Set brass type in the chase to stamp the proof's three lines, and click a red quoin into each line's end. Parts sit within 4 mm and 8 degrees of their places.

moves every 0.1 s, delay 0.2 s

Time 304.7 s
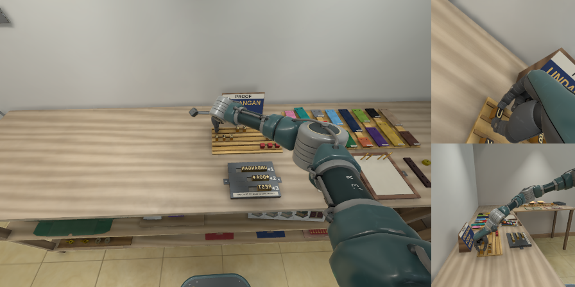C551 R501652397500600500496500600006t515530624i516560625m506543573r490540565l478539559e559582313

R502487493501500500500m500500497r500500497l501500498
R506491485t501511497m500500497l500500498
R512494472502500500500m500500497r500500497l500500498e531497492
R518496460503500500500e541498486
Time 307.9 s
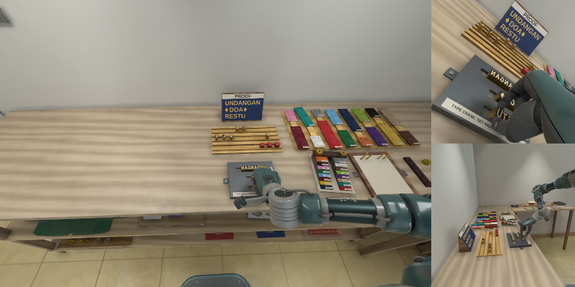C551 R537652324500598518497482598006t515531624i516560625m507545563r490543556l478542551e614580272

R500503504488500499500
R500503505486500499500
R499501503490500499500
hold
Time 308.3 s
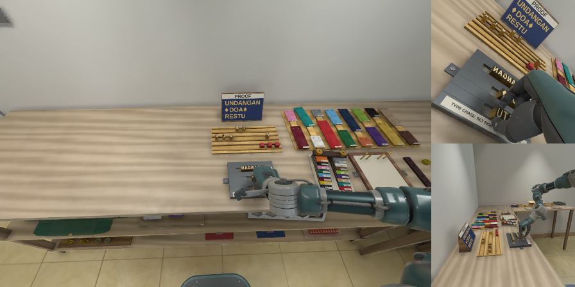C551 R537653326500600503497497600006t515531624i516560625m507545563r490543556l478542551e613578275

hold
hold
R500500499t501506499i501495499
R500501499t500499500i500499500
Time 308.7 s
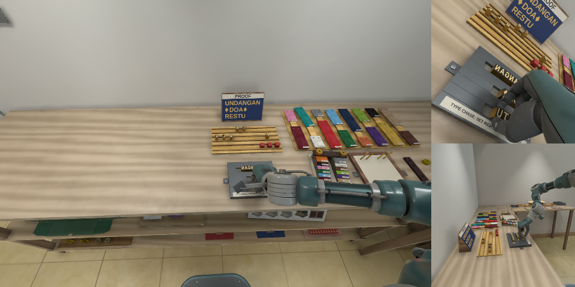C551 R537653326501600499497501600006t515531624i516560625m507545563r490543556l478542551e613577276

Ri500501500
R499500499t500498500i500501500
R499497499t500498500i500502500
R499493499t500497500i500503500e503493500
R499488499t500497500i499503500
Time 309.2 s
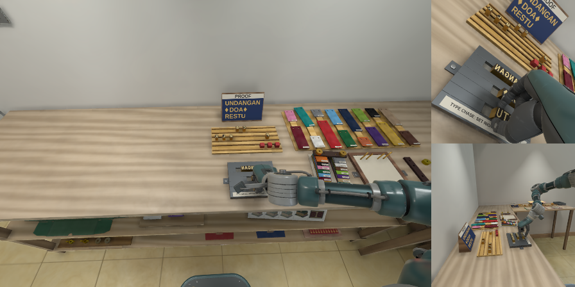C551 R538654326501600499497501600009t515529624i516561626m507545563r490543556l478542551e613577276

R499485500t500499500i499504500m500500502r500499502l500500502
R501485506m500499507r500498506l501498505
R504487514m500499505r500498504l501497505
R508492528m500498506r500499507l501498505
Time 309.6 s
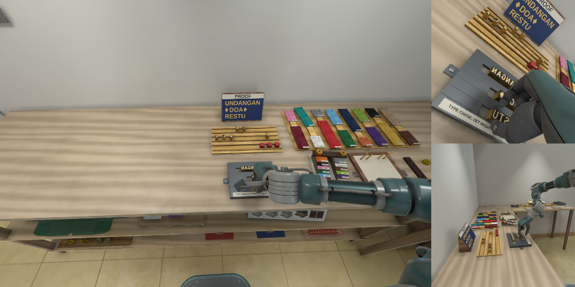C551 R538649326501600499497501600014t515527624i515565626m507545564r490543557l478542552e614574276

R511496541501500500500m500498504r500499505l500500503
R513499548m500499504l500500503e496494510
R514500550r500500502e494494513
R514499550m500501502r500500501e492497514
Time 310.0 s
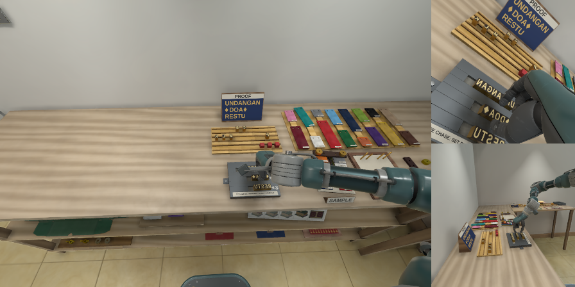C551 R542646340501600500497500600013t515527624i515567626m507542571r490540564l479540558e612572279

R515499549501499500500e490499515
R513500545e490498515
R511501539m499501501
R508502528
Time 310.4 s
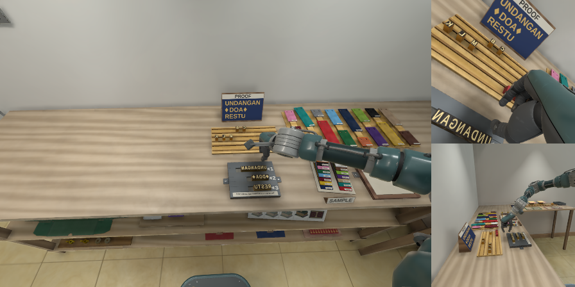C551 R548646361500600500496500600013t515527624i515567626m507543573r490540566l478539559e608571285

R505502517m500501501
R502501507
hold
R499500499501500500500
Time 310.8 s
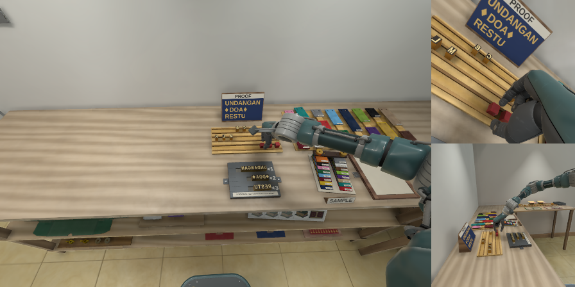C551 R551647371500600500496500600013t515527624i515567626m506543574r490540566l478539559e606571288

hold
hold
R499505503
R499511507500499500500
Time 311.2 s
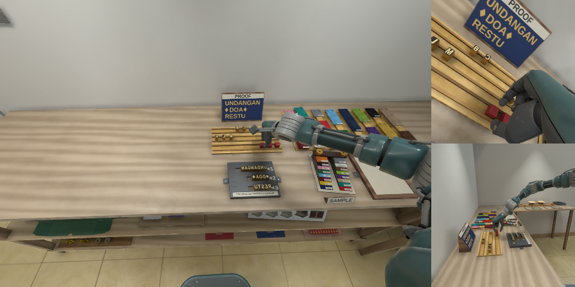C551 R551647372500600501496499600013t515527624i515567626m507544574r490540566l478539559e606571288

R499515506
R499514502
R499508499
hold
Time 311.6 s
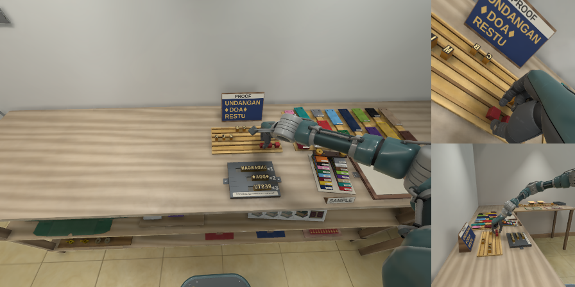C551 R551652374500600501495499600013t515527624i515567626m507544574r490540566l478539559e603574290

hold
Rt500503500i500496500
R500500499t500505500i501493500
Rt500505500
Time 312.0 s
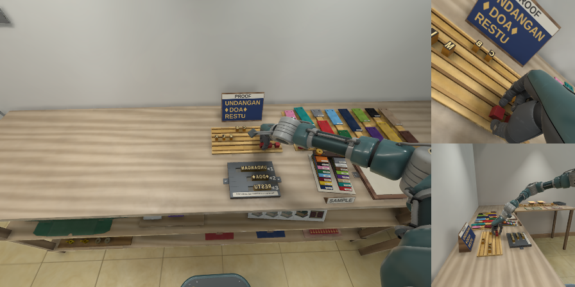C551 R551653374500600501495499600013t515527624i515567626m507544574r490540566l478539559e603574290

R499500499t500504500i501493500
Rt500501500i500496499
R499499499t500505498i500493497m500500499r500500499
R499496499t501510497i502489496m500500497r500500497l501500497
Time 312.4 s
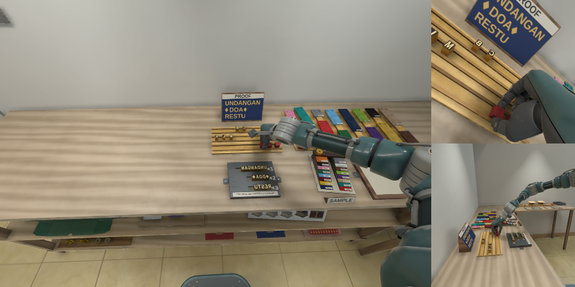C551 R551653375500600501495499600007t515530625i516561626m507544574r490540566l478539559e603574290

R499492499t501512496i502489496
R499488499t501512497m500500497r500500497
R499485498m500500497r500500497l501500498
R495485495501500500500m500500497l500500498
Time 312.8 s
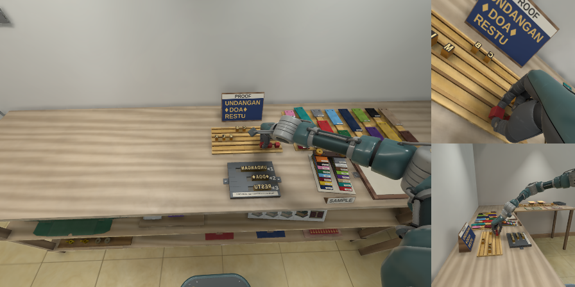C551 R551651374500600501495499600006t515531624i516559625m507544571r490540563l479539556e604573290

R490487489502500500500m500500497r500500497l500500498e504495497
R481491480503500500500e504498496
R474495471505500500500m500500497r500501497l500501498e503503495
R469499466505500500500
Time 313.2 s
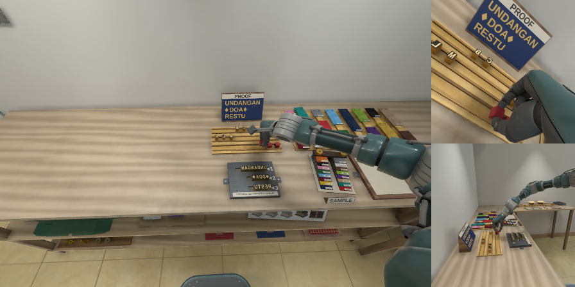C551 R549646372500600503495497600006t515531624i516559625m507544568r490540560l479540554e605572289

R468499465506500500500
R467499465506500500500m500500497r500501498l500501498
R467500465506500500500
R470501468505500500500
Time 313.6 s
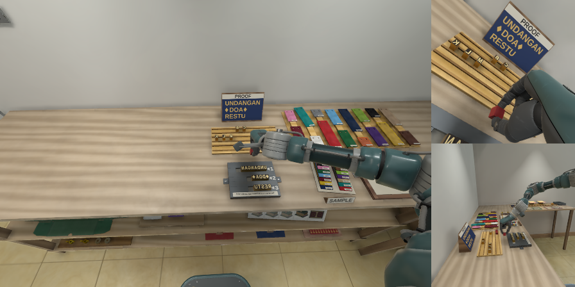C551 R534645357500599512495488599006t515531624i516559625m507544565r490541557l478541552e606576286

R474503472504500500500m500501499r499501499
R481505479503500500500
R488506487502500500500e495507502
R494504493e497502502
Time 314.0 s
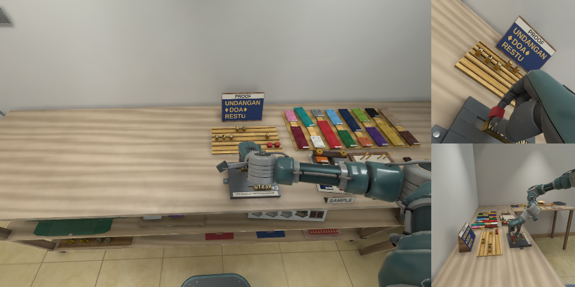C551 R524647346500598519496481598006t515531624i516559625m507545563r490542556l478541551e603583287

hold
R499499499
hold
hold
hold
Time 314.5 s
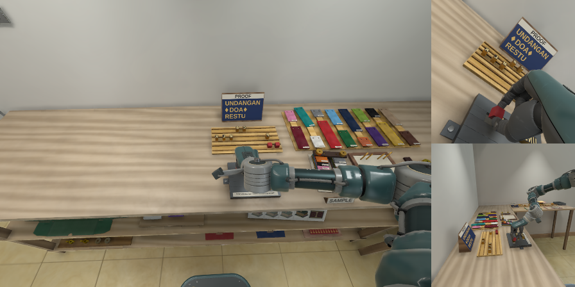C551 R523648344500598519495481598006t515531624i516559625m507545563r490542556l478541551e602583288

R499500500
hold
R499500499
hold
R499500499
hold
R499502499500501500500
R499505500499502501500
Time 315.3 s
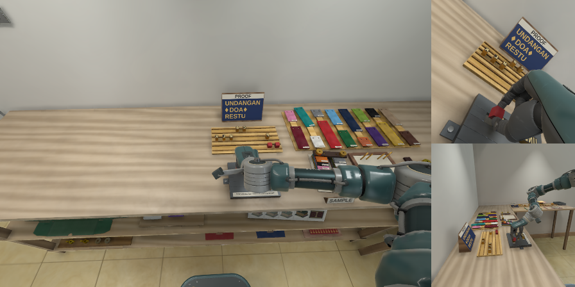C551 R523648344500598519495481598006t515531624i516559625m507545563r490542556l478541551e602583288

R500507500
R501507500499500500500
R501506499
R501505498
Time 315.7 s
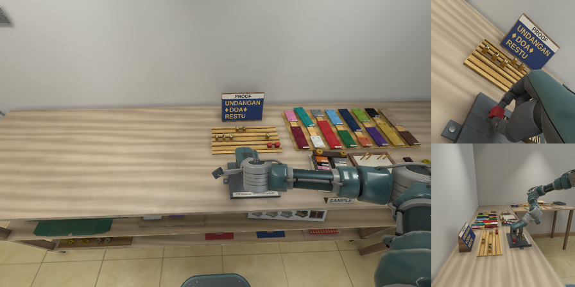C551 R523651344499598518497482598006t515531624i516560625m507545563r490542556l478541551e601584288

R500503498
R500502498
R499501499498500500500
R499501500494500500500
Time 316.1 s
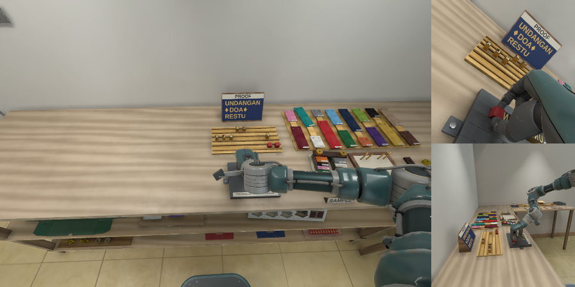C551 R523652344500598518497482598006t515531624i516560625m507545563r490542556l478541551e601585287

R499502503490500499500
R499503504486500499500
R498501504488500499500
R498499501494500500500
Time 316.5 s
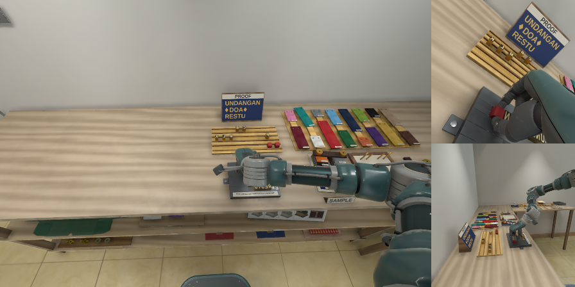C551 R523654345500600507497493600006t515532624i516560625m507545563r490542556l478541551e600584289

R499499499
R500499499500500500500t502512497r500501500
hold
hold
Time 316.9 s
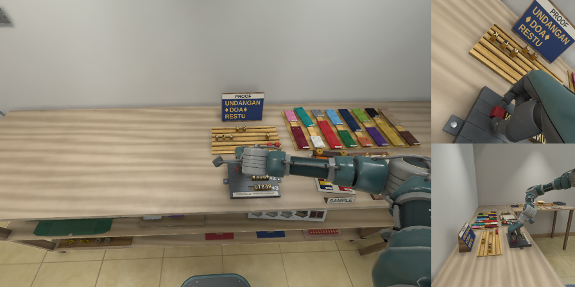C551 R523654345500600499497501600006t515531624i516560625m507545563r490542556l478541551e599582291

R499500499t501506498i501495498
R499501499t499500500i500500501r500499500
Rt500499500i500501500
R499499499t500498500i500501500
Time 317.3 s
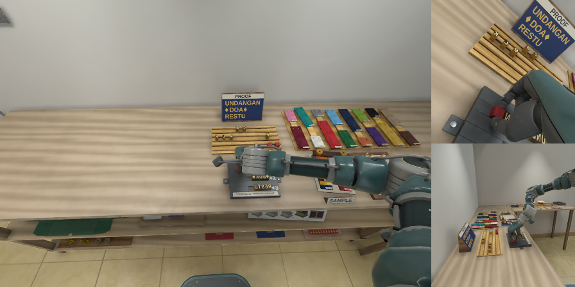C551 R523654345500600499497501600007t515531624i516561626m507545563r490543556l478541551e599582291

R499497499t500498499i500502499e500496502
R499494499t500498500i500503500
R499492498t500497500i499504500
R500490497500499500500t500498500i499504500m500498503r500500503l500500502
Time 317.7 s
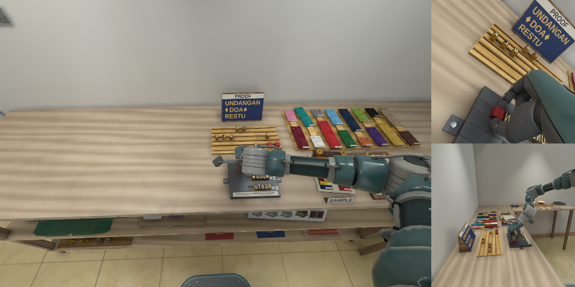C551 R523653345500600499497501600010t515529624i516562625m507545563r490542556l478541551e599582291

R500491495497499500500t500499500m500498507r500499504l500499503
R500493492493499499500m499499508r500498508l501498506
R499495490491500499500r500499506
R499498490492500500500m500499503l500500503
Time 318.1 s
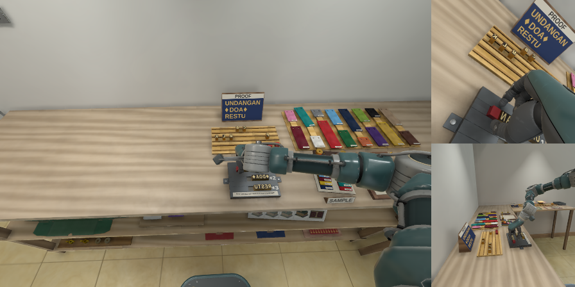C551 R524650343501600494496506600013t515526624i515567625m507543569r490541560l478540554e600579292

R499503493m500500502r500500502l500500502
R500506496m500500502r500500502l500500502
R500508498
R500508498m500501502
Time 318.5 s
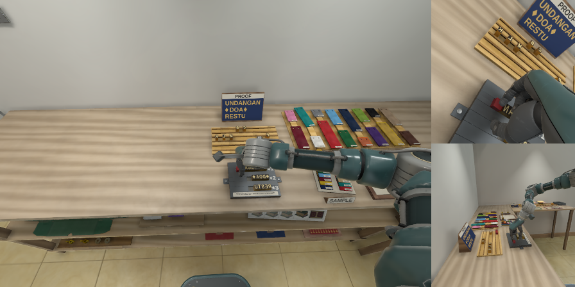C551 R524650340501599487496513599013t515526624i515567625m506543572r490540565l478539558e600579292

R501510498
R501513497499500499500i500502501
hold
Ri499505502
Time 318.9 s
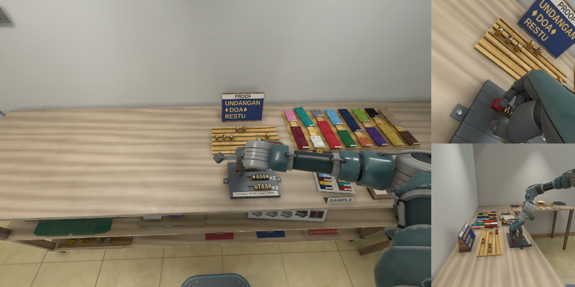C551 R524651342500599489496511599012t515526624i515563624m506543574r490540566l478539559e600580292

R501512494i499506502
Ri499507502
R501510494i499508502
R500503494i499509503
R499496496i499509503e501494502
R499494501501500499500i499508502
R499496507505500500500
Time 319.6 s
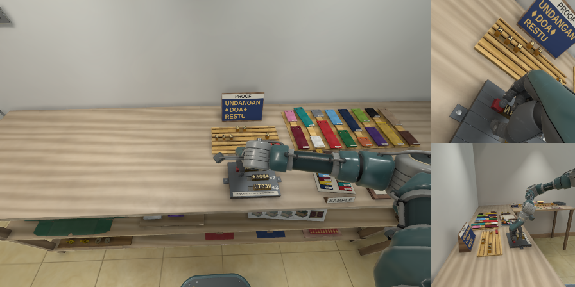C551 R524650341501599488496512599014t515526624i515566625m506544574r490540566l478539559e600579292

R499501508508500500500i500497499
R499505508509500500500i500495499l501500501
R499509504506500500500
R499510501504500500500
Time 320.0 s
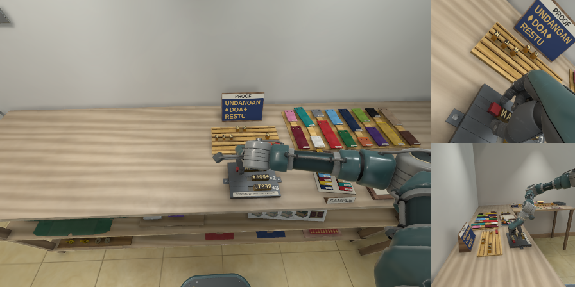C551 R524650343501600494496506600016t515526624i515572627m506544574r490540566l478539559e600579291

R499507499
hold
hold
R499500499t500502500i501495499
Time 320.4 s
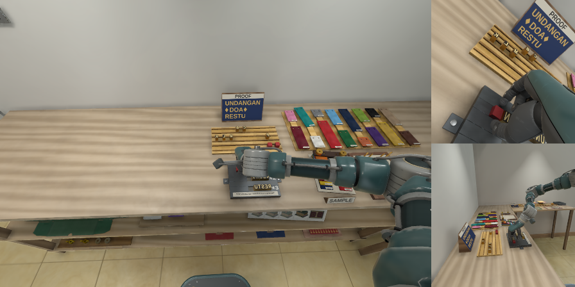C551 R524654345501600501496499600014t515526624i515568626m506544574r490540566l479539560e600582291

R499501499t500504500i501492499
Rt500504500
Rt500504500
Rt500504500i500501500
Rt500502500
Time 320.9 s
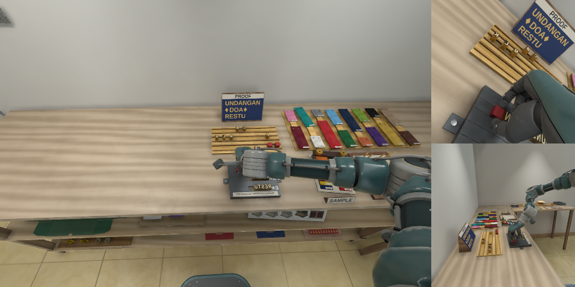C551 R523654345501600501496499600008t515530624i516562625m506544574r490540566l479539560e600582291

R499499499t500503499i500496499l500500499
Rt501506498i501490498m500500497r500500497l500500498
R499498500t501510497i502488497l500500497
Rm500500497r500500497
R499498499t501512497i502489497m500500497r500500497l501500497
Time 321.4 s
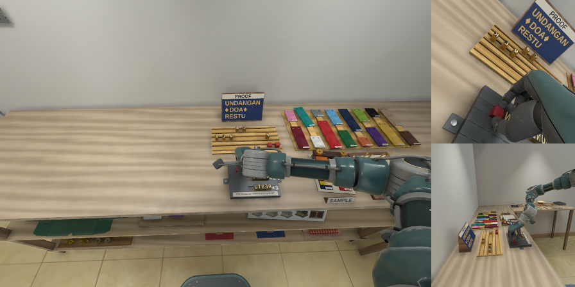C551 R523654345501600501496499600006t515532624i516560625m506544572r490540564l479539558e600582291

Rm500500497r500500497
Rm500500497l501501498
Ri501489496m500500497r500500497l500500498
Rt501509497i501492497
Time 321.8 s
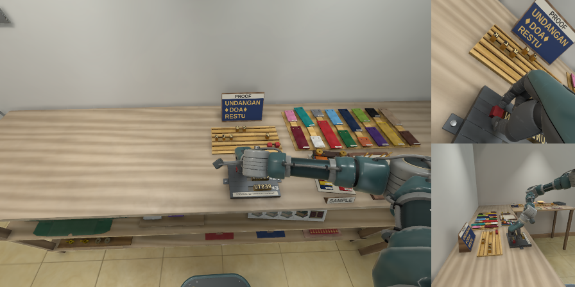C551 R523654345501600501496499600005t515532624i516560626m507544568r490540561l479540555e600582291

R499499499t500503499i500497499m500500501r499500500l500499500
Rt500499500i500501500r500500502l500500501
Rt500499500i500501500
Rt500498500i500502500
R499497499t500498500i500502500
R499493499t500496500i500505500m500500501r500500501l501500501
R500488499t500497500m500500502r500500502l500500502
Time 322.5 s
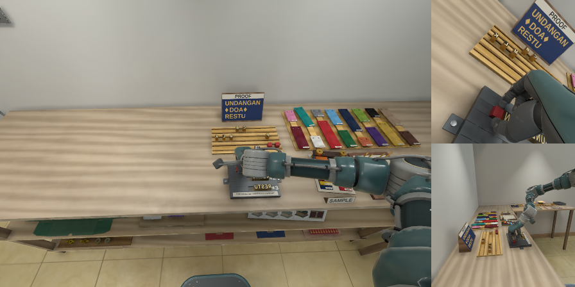C551 R523653345501600501496499600009t515530624i516563626m507544569r490540561l479540555e600582291

R501486500m500499503l500499504
R504486503i499501500m500499504r500500502
R510489508r500500502l500500502e507488498
R522493516r500500502l500500501
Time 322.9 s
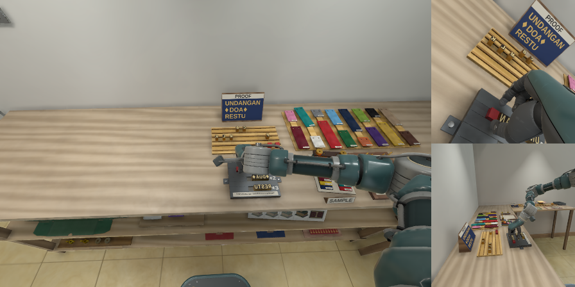C551 R524649345501600501496499600014t515526624i516567626m507543571r490540563l479539558e601579290

R532496524m500501501r500500502
R537498528
R539499529
R539500529501501500500
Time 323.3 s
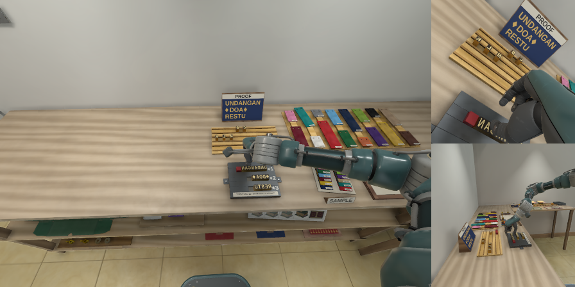C551 R534646353501600500496500600014t515526624i515567626m507543573r490540565l478539559e606574287

R538500529e506490496
R535500527
R531500523
R522502516
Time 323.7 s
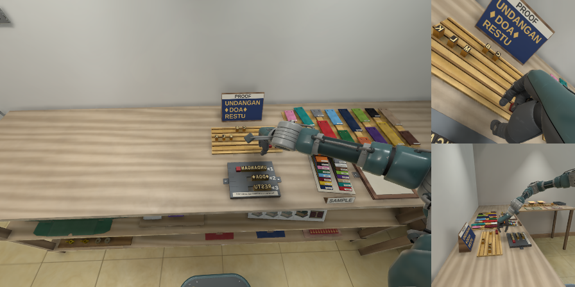C551 R549646364500600501497499600014t515526624i515567626m507544574r490540566l478539559e608572285

R514502510
hold
R501500500
hold
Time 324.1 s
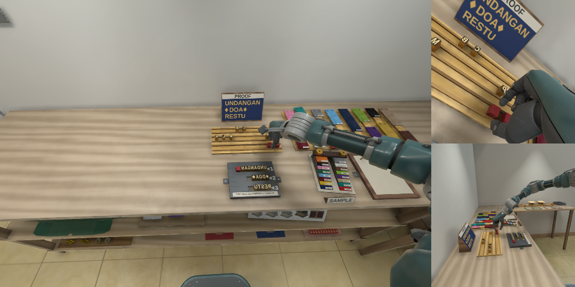C551 R559647373500600501497499600014t515526624i515567626m507544574r490540566l478539559e608570285

hold
R499505503
R499511506500499500500
R498515505
R499514502
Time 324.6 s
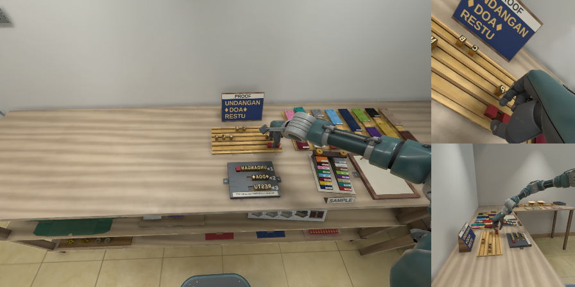C551 R560648374500600501497499600014t515526624i515567626m507544574r490540566l478539559e607571286

R499508499
R499502499
hold
hold
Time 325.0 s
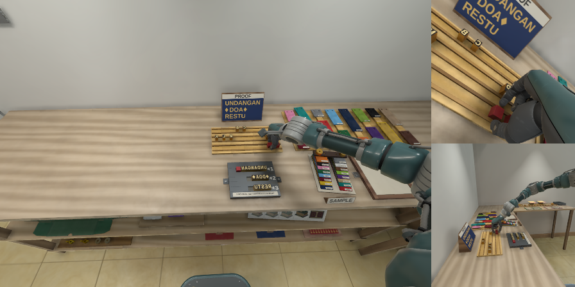C551 R560653375500600501496499600014t515526624i515567626m507544574r490540566l478539559e606573287

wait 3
R499498498
hold
R499499499
hold
Rt500503500i500496500
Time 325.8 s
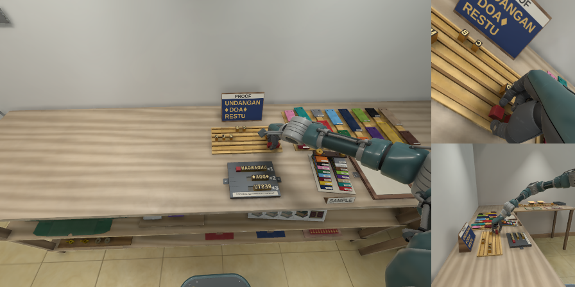C551 R559653375500600501496499600014t515526624i515567626m507544574r490540566l478539559e606573287

Rt500505500i500494500
R499500499t500505500i501494500
Rt500505500i501494500
Rt500504500i501494500
Rt500503499i500496499
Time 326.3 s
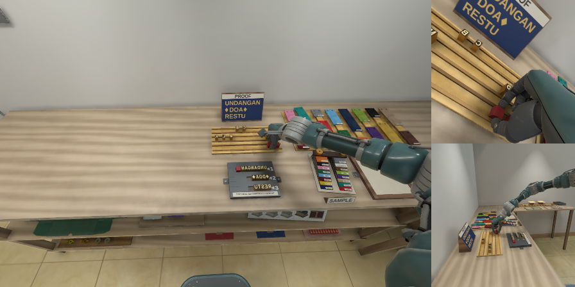C551 R559653375500600501496499600008t515530625i515562626m507544574r490540566l478539559e606573287

Rt501507498i501492497m500500498r500501498l501501499
R499497498t501512496i502488495m500500497r500500497l501501497
R499492499i502489496
R499487499t501513496i502488496m500500497r500500497
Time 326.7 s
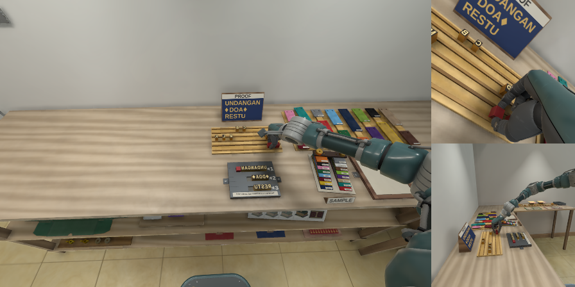C551 R559653375500600501496499600006t515531624i516560625m507544572r490540564l479540558e606573287

R499485498m500500497r500500497l500500498
R496485493t501512497m500500497l500500498
R491487486501500500500m500500497r500500497l500500498
R482491474503500500500m500500497l500501498
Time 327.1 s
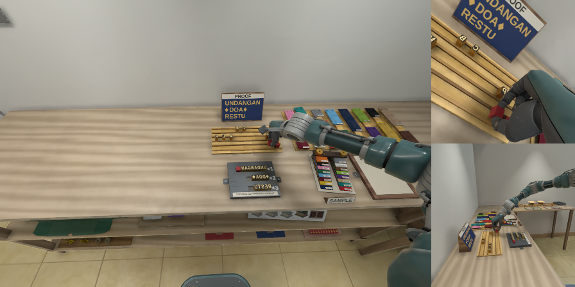C551 R559648374500600501496499600005t515532624i516560625m507544569r491540561l479540555e608571286

R475495463505500500500m500500497r500501497l500501498e509500487
R471498456505500500500
R469499454505501500500m500500497l500501498
R469500454505501501500r499501499
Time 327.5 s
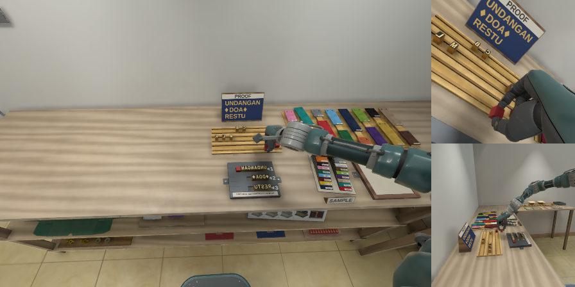C551 R551645363500600506496494600005t515532624i516560625m507544566r491541558l479541553e610571282

R469500455505500501500
R472501458504500500500
R475503463504500500500m500501499r500501499
R482505473503500500500e495510501
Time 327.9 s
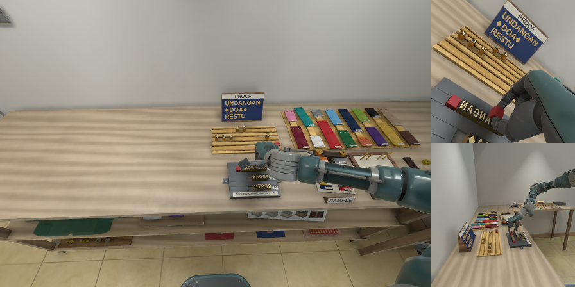C551 R538646342500599514497486599005t515532624i516560625m507544563r490542557l478542551e612577277

R488506483
R494504493
R498502497500500500500
hold
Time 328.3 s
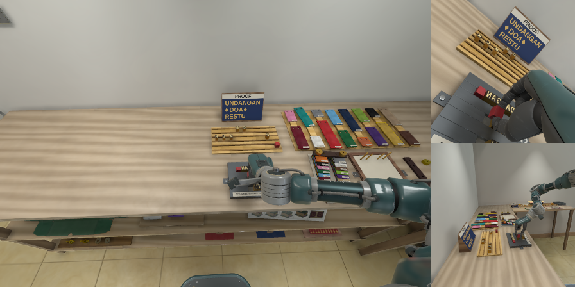C551 R532648335500599517497483598006t515532624i516560625m507545562r490542556l478542551e610580278

hold
R500503499
R500507499501500500500
R501509499
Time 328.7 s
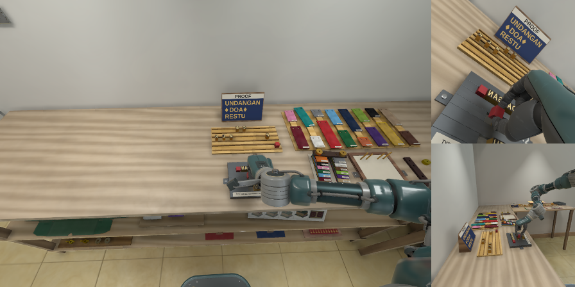C551 R533648335499598517497483598006t515532624i516560625m507545562r490542556l478542551e610581278

R501508499
R501505499
R500503499
R500502498
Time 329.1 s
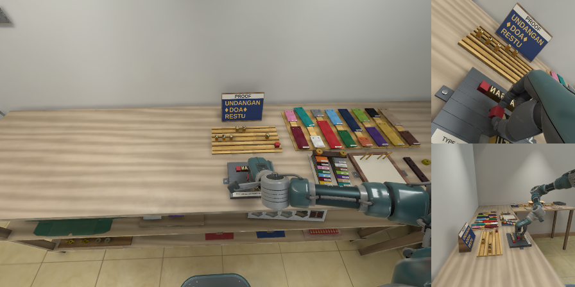C551 R533652335499598518497482598006t515532624i516560625m507545562r490542556l478542551e610582277

hold
R499501499496501500500
R499502501492501500500
R499503504488500499500
